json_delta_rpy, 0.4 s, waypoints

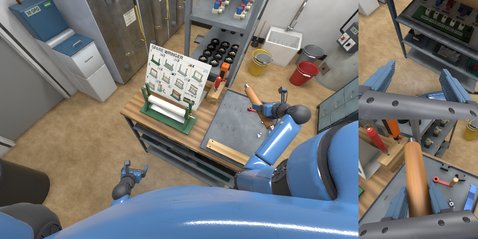R 481 -495 1055, 71 3 -70, 5 -100 1, 44. L 334 193 822, 66 -13 -74, -27 -96 -8, 94. Base. Camera 97 -11 1682, 50 -8 -86, -16 -99 0

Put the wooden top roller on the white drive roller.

{"right": {"position": {"x": 42.7, "y": 144.7, "z": 29.7}, "rotation": {"roll": 0.4, "pitch": -0.7, "yaw": 17.5}, "grip": 0.36}, "left": {"position": {"x": -0.2, "y": 0.2, "z": 0.1}, "rotation": {"roll": -0.1, "pitch": 0.0, "yaw": 0.0}}}
